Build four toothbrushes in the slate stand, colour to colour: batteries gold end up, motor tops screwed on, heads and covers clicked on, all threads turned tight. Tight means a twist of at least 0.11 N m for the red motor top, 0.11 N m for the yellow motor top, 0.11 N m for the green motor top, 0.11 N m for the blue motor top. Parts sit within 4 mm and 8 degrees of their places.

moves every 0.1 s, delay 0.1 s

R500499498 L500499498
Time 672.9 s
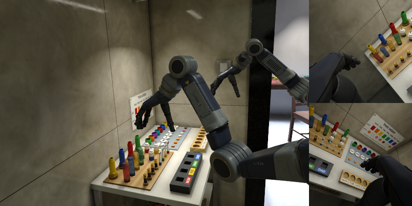C514 R580556502500600500415500552096t515488623i521606624m504606625r487607622l472604602e662554488 L498567431500600500585500448096t515512623i521394624m504394625r488393622l472396602e549580388

R500497498 L500497498
R500492498e499493500 L501492499e500493500
R501485498e500486500 L501485499e500486500
R501479498e499481500 L501479498e500480500
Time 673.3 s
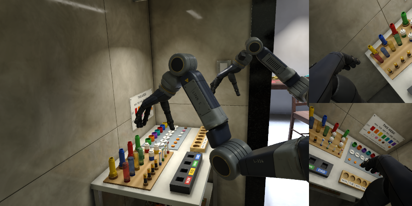C514 R579552502500600500415500552096t515488623i521606624m504606625r487607622l472604602e662551488 L498563431500600500585500448096t515512623i521394624m504394625r487393622l472396602e549576388

R501474498e498477501 L501475498e499476501
R500474499e498477501 L500475498e499476501
R500478499e498480501 L500479498e500479500
R500479498e499480500 L500479499e500479500
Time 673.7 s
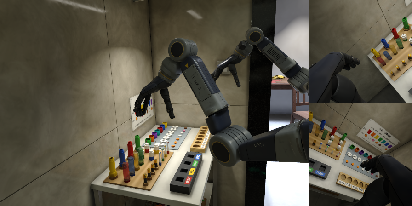C514 R580543502500600500415500552096t515488623i521606624m504606625r487607622l472604602e661543488 L498553431500600500585500448096t515512623i521394624m504394625r487393622l472396602e549568388

R500479498e500480500 L500479499e500479500
R501479498e500480500 L501479498e500479500
R501478498e499480500 L501479498e500480500
R501480498e499481500 L500481498e500481500
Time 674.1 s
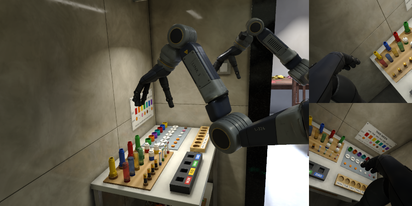C514 R580534502500600500415500552096t515488623i521606624m504606625r487607622l472604602e661534488 L498544431500600500585500448096t515512623i521394624m504394625r487393622l472396602e549559388

R500481499e499482500 L500481498e500481500
R500481499e499482500 L500481498e500481500
R500484498e500483500 L501484498e500484499
R500490498e501489499 L501490498e501489498
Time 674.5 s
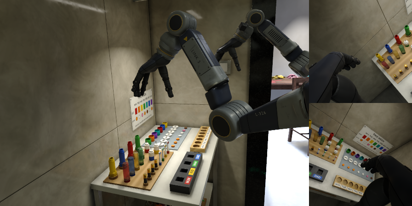C514 R579525502500600500415500552096t515488623i521606624m504606625r487607622l472604602e662524488 L498535431500600500585500448096t515512623i521394624m504394625r488393622l472396602e549549388

hold
R501499498
L500499499
hold
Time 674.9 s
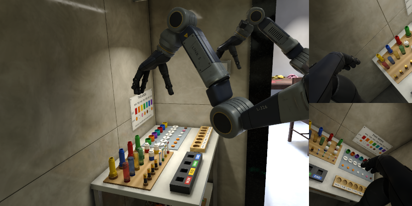C514 R580524502500600500415500552096t515488623i521606624m504606625r487607622l472604602e662523488 L498535431500600500585500448096t515512623i521394624m504394625r487393622l472396602e549548388

hold
B501499501
B506493503
B513484507
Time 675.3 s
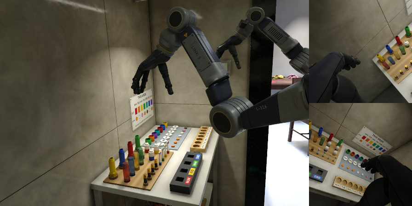C514 R579524502500600500415500552096t515488623i521606624m504606625r487607622l472604602e662523488 L498534431500600500585500448096t515512623i521394624m504394625r487393622l472396602e549547388

B521475511
B528468515
B533461518
B537456520
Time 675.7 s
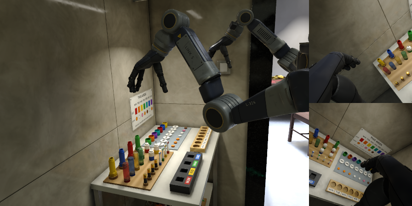C514 R571524515500600500413500549096t515488623i521606624m504606625r487607622l472604602e655523502 L493534442500600500587500451096t515512623i521394624m504394625r487393622l472396602e546547398

B540453522
B541452523
B541453522
B539455521
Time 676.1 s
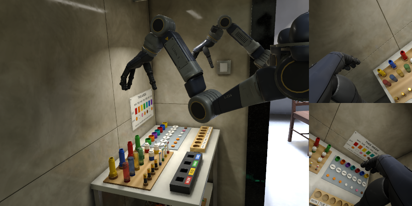C514 R556524539500600500410500543096t515488623i521606624m504606625r487607622l472604602e641523531 L483534460500600500590500457096t515512623i521394624m504394625r487393622l472396602e539547419

B536459519
B531464517
B525471514
B517479510
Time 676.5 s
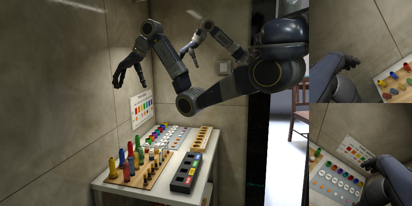C514 R542524558500600499407500537096t515488623i521606624m504606625r487607622l472604602e627522555 L473535475500600499593499463096t515512623i521394624m504394625r488393622l472396602e532547438

B510487506
hold
hold
hold
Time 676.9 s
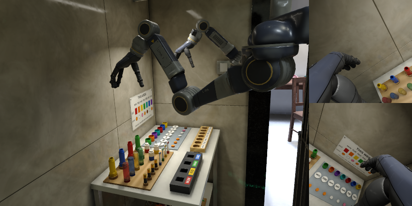C514 R538524562500600500407500536096t515488623i521606624m504606625r487607622l472604602e622522564 L471534478500600500593500464096t515512623i521394624m504394625r488393622l472396602e529548444

hold
hold
hold
hold
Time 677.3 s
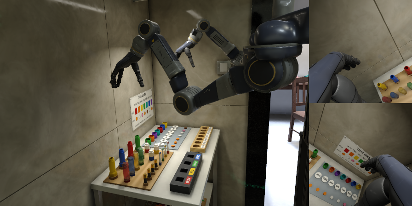C514 R538524562500600500407500536096t515488623i521606624m504606625r487607622l472604602e622522563 L471535478500600500593500464096t515512623i521394624m504394625r487393622l472396602e529547444

hold
hold
hold
hold
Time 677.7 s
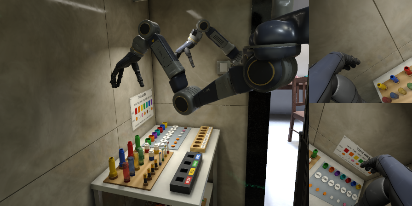C514 R538524562500600500407500536096t515488623i521606624m504606625r487607622l472604602e622522563 L471534478500600500593500464096t515512623i521394624m504394625r487393622l472396602e529547444

L499499498500500501500
L495497496501499502500e494501495
L490494491502498504500e488502489
L486492487502498505500e483502484
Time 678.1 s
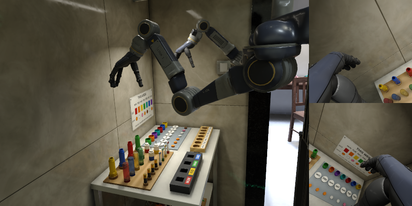C514 R538524562500600500407500536096t515488623i521606624m504606625r487607622l472604602e622523563 L469534477498600500594502465096t515512623i521394624m504394625r488393622l472396602e528548443

L484492484503498506500e480503479
L482492482503498508500e478505473
L481493480502499508500e476505468
L482497478501500507500e476505463
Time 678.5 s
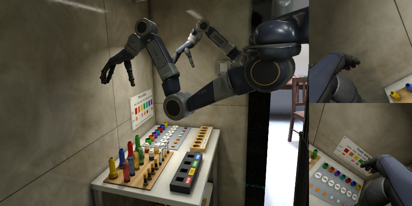C514 R538524562500600500407500536096t515488623i521606624m504606625r487607622l472604602e622522563 L461530470487599503594513468096t515512623i521394624m504394625r488393622l472396602e520549433

L483501477501500507500e477506458
L486506477500500506500e480506454
L489513476499501503500e483506452
L493519476499502501500e487506450
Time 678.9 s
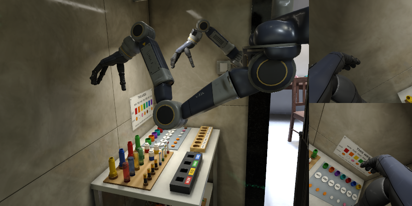C514 R538524562500600500407500536096t515488623i521606624m504606625r487607622l472604602e622523563 L454533459477597502592522467096t515512623i521394624m504394625r488393622l472396602e509552409

L497526475499502499500e492506449
L500530475498502496500e496505450
L503533476498502494500e499503454
L507535477499501493500e503504457
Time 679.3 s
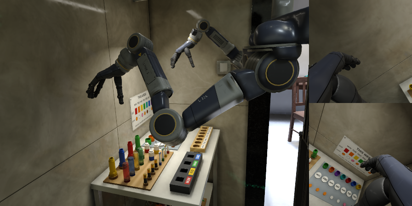C514 R538524562500600500407500536096t515488623i521606624m504606625r487607622l472604602e622523563 L453544450481598500592518464096t515512623i521394624m504394625r488393622l472396602e507554392

L510534478499501492500e506503461
L511531479499501491500e507502467
L511528482500500492500e507502473
L511523486500500493500e506502478
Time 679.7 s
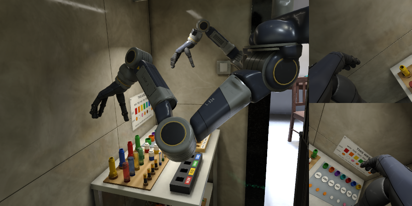C514 R538524562500600500407500536096t515488623i521606624m504606625r487607622l472604602e622523563 L459561440494600500593505463096t515512623i521394624m504394625r488393622l472396602e512556372

L509516489500500495500e504500485
L506509493500500497500e503500492
Le501499498
L501500499500500499500
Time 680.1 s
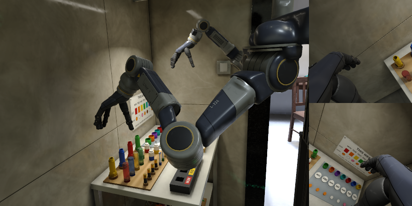C514 R538524562500600500407500536096t515488623i521606624m504606625r487607622l472604602e622523563 L462566437500600500593500463096t515512623i521394624m504394625r487393622l472396602e513557367

hold
hold
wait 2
L502499498
hold
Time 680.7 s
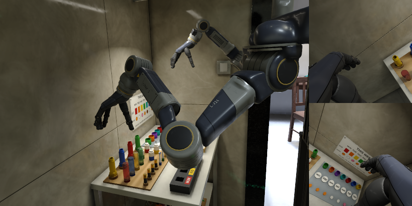C514 R538524562500600500407500536096t515488623i521606624m504606625r487607622l472604602e622523563 L462566438500600500593500463096t515512623i521394624m504394625r488393622l472396602e513556367

L501499498
hold
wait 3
Ri501500500r500487501l500497502
Ri502500500m501500500r500460494l502476507
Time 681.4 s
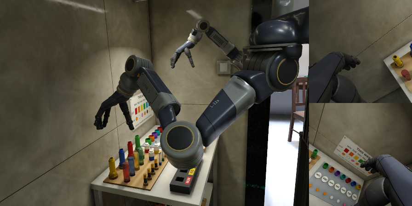C514 R538524562500600500407500536096t515488623i521606624m504606625r487607622l472604602e622523563 L462566437500600500593500463096t515512623i521394624m504394625r487393622l472396602e513557367

Ri502500500m502500500r502440468l506444494
Rm502500500r503450451l507440465
Rr503477455l504464454
Rl501492468
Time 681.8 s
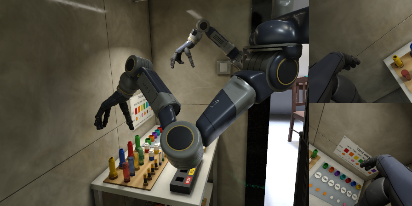C514 R538524562500600500407500536096t515488623i523605624m506606625r489544591l477547595e622523563 L462566437500600500593500463096t515512623i521394624m504394625r487393622l472396602e513557367

Rl500501486
Rt500501501i500497501m500498500r500500497l501501494 Lt500499500i500501500m500502500r500502500l500501501
R496503497t500510501i500487501m500490500 L505495495t500490501i500510501m500510500r500510500l500507504
R488509494t500512501i500486501m500488500 L510489488t500488501i500513501m500512500r500512500l500508504
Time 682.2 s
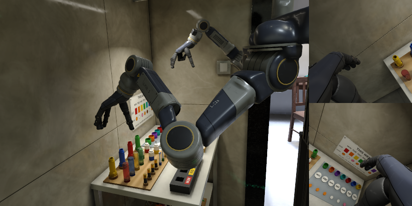C514 R538524562500600500407500536096t515488623i523605624m506606625r490540568l479539561e622523563 L462566437500600500593500463096t515512623i521395624m504394625r488394622l472396602e513557367

R479519491t500515501i501489500m500488500 L518488477t500485501i500513501m500512500r500512500l500508504
R471530489t500513500i501490500m500488500 L528492465t500487500i500512500m500512500r500512500l501508503
R466538486t500513500i500489500m500488500 L534497458t500488500i500511500m500512500r500512500l501508503e524514472
R465541485t500513500i500489500m500488500 L536502456t500488500i500510500m500512500r500512500l500509502e529516471
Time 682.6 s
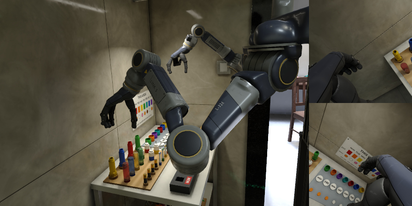C514 R529533558500600500407500536070t515505624i524588626m506591625r490540567l479539559e616527563 L470562428500600500593500463069t515495625i521411626m504410625r488409622l472406607e518559361

R465543486t500511500i500490500m500488500 L531505463t500489500i500511500m500512500r500512500l500514501e528516478
R465543487t500509499i500496499m500496499r500500499 L523506474t500491499i500504499m500502499r500505500l500509500e524514486
R465544488t500498500i500498500m500499500 L513505486t500502500i500502500m500501500e515508493
R465544488t500502500i500497500m500498500 L505502495t500501500i500501500m500501500r500502500l500502500e505503497
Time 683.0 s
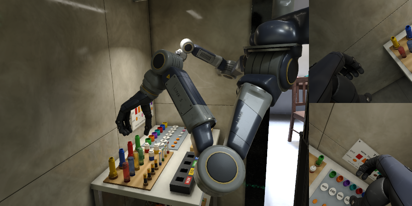C514 R511554551501600500407501536042t515520624i524576625m506577625r490540566l479539559e603537561 L484563412500600500593500463043t515481624i521424625m504422625r488423622l473421609e532566351

R465544488t502525493i499485497m500485496r500501498l500500499 L501500499t502477495i500515498m500509499
R466544488t500502500i500499500m500497500r500501500l500500501e474516491 L500499499500499500500t500497500i500502500m500504500l500502500
R466544487r500500501l500500501e474514490 L501499499i500498500
R466543487501501501500e472515487 Li500494501
